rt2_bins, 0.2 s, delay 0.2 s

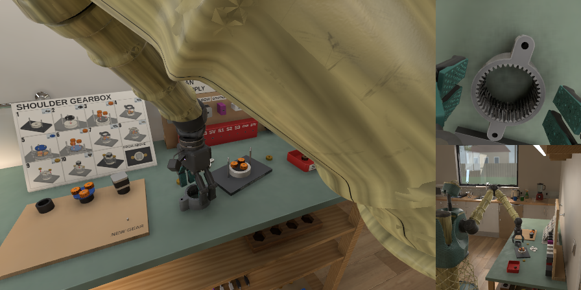R 323 -641 866, 0 1 -100, 42 -91 -1, 92. Camera 365 -162 1263, -20 -86 -47, -97 24 -3

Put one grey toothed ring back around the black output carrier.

0 128 128 128 128 128 128 45
